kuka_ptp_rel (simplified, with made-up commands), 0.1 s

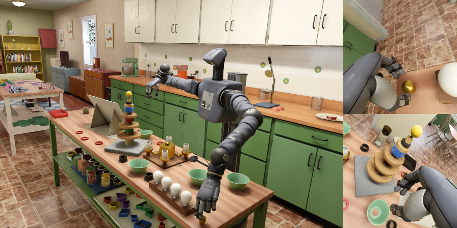R joints 101 65 -70 132 -96 88 -126, 429 -210 321, 0 0 -100, 98 21 0, 25, tips 15 27 125, 24 66 125, 6 67 125, -10 41 66, -22 39 59. L joints 82 70 -107 51 87 -35 27, 559 704 52, 0 0 -100, -80 -60 -1, 39, tips 15 -20 124, 24 -73 125, 6 -74 125, -10 -40 66, -21 -39 60. Torso joints 630. Base. Camera 1037 1418 663, -41 -88 -26, -91 41 3

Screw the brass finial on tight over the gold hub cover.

R: PTP_REL {A1 0.01, A2 0.05, A3 0.02, A4 0.05, A5 0.02, A6 0.00, A7 0.01}
R: GRIP(24.4)
L: PTP_REL {A1 -1.22, A2 -0.46, A3 0.18, A4 -0.72, A5 0.60, A6 0.94, A7 -0.23}
L: GRIP(38.7)
